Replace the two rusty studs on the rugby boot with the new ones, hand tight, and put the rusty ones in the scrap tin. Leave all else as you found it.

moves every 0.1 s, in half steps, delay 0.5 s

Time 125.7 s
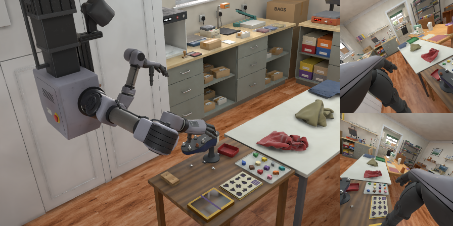C527 R524712594521591534594472517096t515488623i526605624m505606625r484606622l460602603e485652495 L474688718524597498426517435096t515512623i526395624m505394625r484394622l460398603e419706660

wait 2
Lr501511501l501502501
Lr504542494l505524507
Lr505563467l511553495
Lr503550448l512560467
Ll507538454
Lr500504479l501510466
Lr500501493l499498485
Lr500500495l500499494
R507484505505500496500 L495518507504502502500t500497501i500503501m500504500l500500496
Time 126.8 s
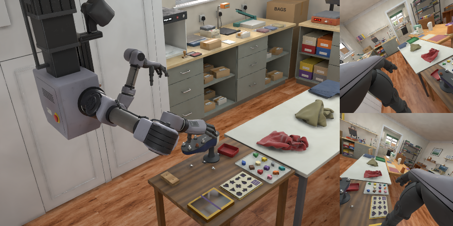C527 R524712594521591534594472517096t515488623i526605624m505606625r484606622l460602603e485652495 L474688718524597498426517435096t515512623i526395624m505394625r489450603l469440606e419706660

R517460515510500490500 L487544516509506505500t500493501i499507501m500507500r500499498
R523434522516498485500 L476572522516508507500t500490501i499510501m500510500
R530412527522498480500 L466594528520512509500t500489500i499510500m500511500
R533398528527498476500 L456608528524514511500t500490500i499510500m500511500
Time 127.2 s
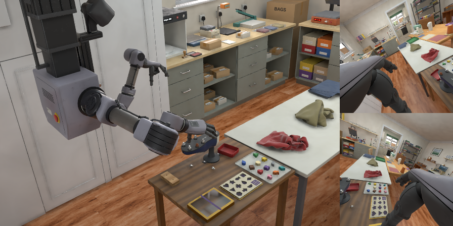C527 R524712594521591534594472517096t515488623i526605624m505606625r484606622l460602603e485652495 L474688718524597498426517435096t515512623i526395624m505394625r489461568l473462562e419706660

R530392527527498473500 L449610526526516513500t500490500i499510500m500511500
R526388523527496473500 L444608520529516513500t500489500i499510500m500511500
R519386518526496471500 L439606516530518514500t500489500i499510500m500511500
R514384514526498471500 L430604513528518516500t500488500i499510500m500511500
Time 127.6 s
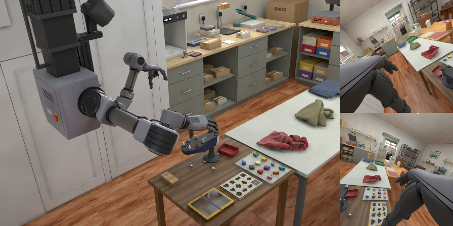C527 R528702598528587542592463515096t515488623i526605624m505606625r484606622l460602603e484654493 L471698722520598505423519440085t515504624i525404626m505402625r489460566l473462559e410714659

R509382511526498471500 L427602508529520517500t500490500i499511500m500511500
R505382506527496473500 L423596501529522517500t500491500i499505500m500505500
R501382502527496473500 L415594494531524519500t500498500i500505500m500505500
R496384498526498471500 L412588489532526518500t500497500
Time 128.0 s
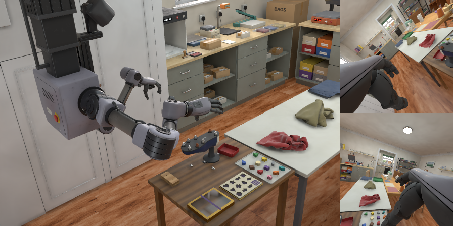C527 R535676604543569559582443508096t515488623i526605624m505606625r484606622l460602603e483659493 L458724728512596524413522455055t515489624i524418626m505418625r489460566l473462559e392727654

R491384495524498470500 L409584483534528519500t500497499i500505499m500503499
R484382490526498469500 L404576477532528520500t501484497i499509498m500508498r500500498l500500498
R480386485526496471500 L409562473531526519500t500499500i500500499m500499500r500500501l500501500
R475388482526496471500 L420548472527524517500i500497501m500498501r500500501l500500501
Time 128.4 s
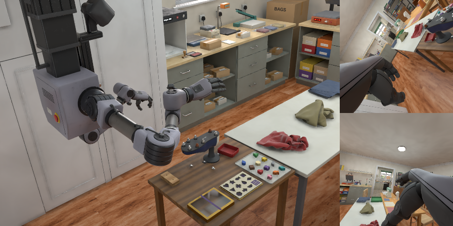C527 R536651606552548570569428498096t515488623i526605624m505606625r484606622l460602603e483664494 L441744729505590543405518474035t515478624i523428626m505428625r489460566l473462559e369735647

R470390478526498471500 L429540473523524515500r500500501l500500501
R468400477523498471500 L452524482515516509500
R470410476521498475500 L478512492
R472424479518498478500 L497500500501502502500
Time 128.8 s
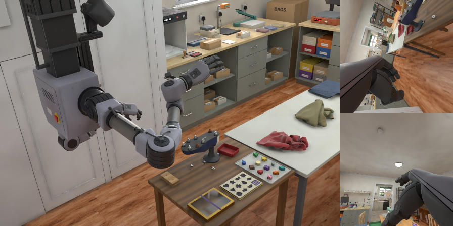C527 R534629605558527577555417487096t515488623i526605624m505606625r484606622l460602603e485667496 L424757726504580560401509494021t516470623i522435624m505434624r489460565l473462558e343735639

R475436482516498482500
R483460485511500488500 L500500500500500500500
hold
hold
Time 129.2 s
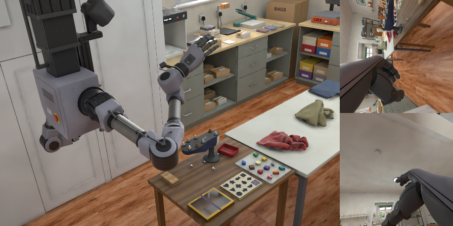C527 R528604601559500581537411473096t515488623i526605624m505606625r484606622l460602603e488672501 L412764722507571570400501509031t515476624i523430626m505430625r489460566l473462559e329732634

R500500500
R500500500
R500496500e501504504 L502496499
R500484500e501492504 L500484500e502484499
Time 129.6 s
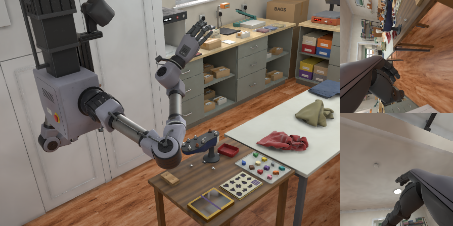C527 R524594598559489580529410467096t515488623i526605624m505606625r484606622l460602603e489670502 L412764722507571570400500509031t515476624i523430626m505430625r489460566l473462559e329732635

R500468500e500474503 L500470500e500470500
R500456500e498442491 L500456500e500460500
R498446501e493410475 L500446500e501458502
R498446501e492412478 L500444500e500456503
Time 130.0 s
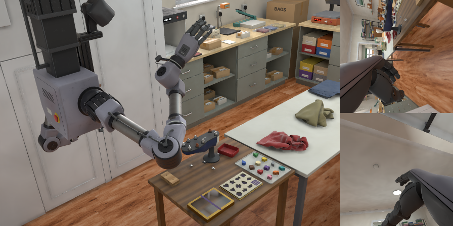C527 R524594598558489580529410466096t515488623i526605624m505606625r484606622l460602603e489671502 L412764722507571570400500509031t515476624i523430626m505430625r489460566l473462559e330731634

R501454502e498442494 L500452500e500456500
R501458502e501460502 L500458500e502456499
R500456500e501460502 L500458500e502454499
R500454500e500456500 L500458500e500456500
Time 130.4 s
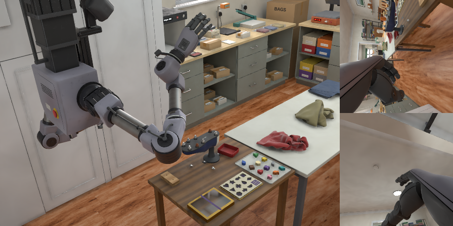C527 R524585598558489580529410466096t515488623i526605624m505606625r484606622l460602603e488659500 L412755722507571570400500509031t515476624i523430626m505430625r489460566l473462559e329724635

R500456500e500458500 L500456500e500456500
R500460500e502472506 L500460500e500456500
R500470500e507508525 L500468500e502456499
R498484501e505516522 Le502474499
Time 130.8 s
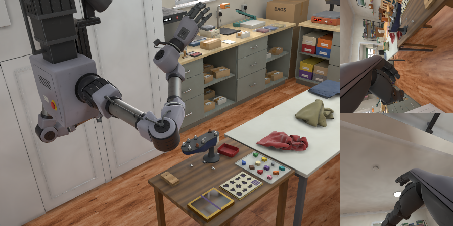C527 R524575598558489580529410467096t515488623i526605624m505606625r484606622l460602603e488648500 L412745722507571570400500509031t515476624i523430626m505430625r489460566l473462559e330714635

Re502508506
hold
hold
hold
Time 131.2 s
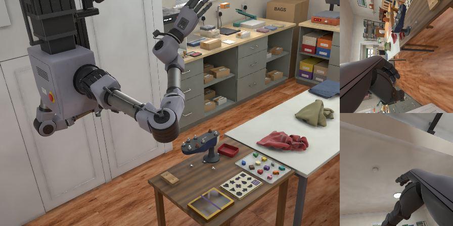C527 R524567598558489580529410467096t515488623i526605624m505606625r484606622l460602603e489643502 L412737722507571570400500509031t515476624i523430626m505430625r489460566l473462559e330705635

L500498500
B501499496
B502498486
B503497474
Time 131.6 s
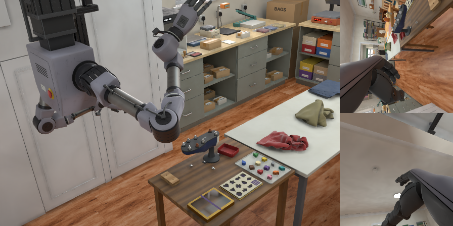C527 R524567598558489580529410467096t515488623i526605624m505606625r484606622l460602603e489644503 L412737722507571570400500509031t515476624i523430626m505430625r489460566l473462559e330704634

B504495462
B506493452
B507492442
B508491433
B508490427
